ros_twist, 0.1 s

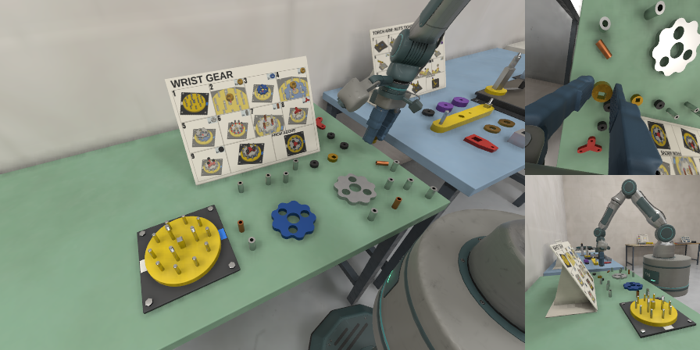R 425 -260 75, 4 19 -98, 23 95 19, 30. Camera 175 368 499, 57 -45 -69, -65 -76 -4

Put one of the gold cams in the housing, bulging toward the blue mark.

twist: {linear: {x: 0.046, y: 0.236, z: 0.111}, angular: {x: 0.02, y: 0.01, z: 0.89}}
gripper: {position: 0.025}
